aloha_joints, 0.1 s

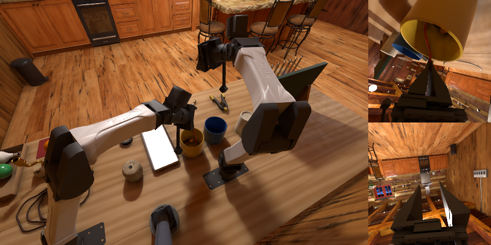R joints -20 -17 99 37 59 -19, 419 -349 303, 88 23 -42, -27 96 -4, 45. L joints 67 35 70 29 89 21, 265 -232 117, 27 -67 -69, 77 58 -27, 3. Camera -90 -32 641, 58 -27 -77, -41 -91 0
[1.171, 0.606, 1.229, 0.502, 1.557, 0.367, 0.04, -0.346, -0.299, 1.731, 0.652, 1.034, -0.323, 0.60]

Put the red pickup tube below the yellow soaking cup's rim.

[1.173, 0.613, 1.227, 0.523, 1.558, 0.290, 0.00, -0.346, -0.299, 1.731, 0.652, 1.034, -0.323, 0.60]
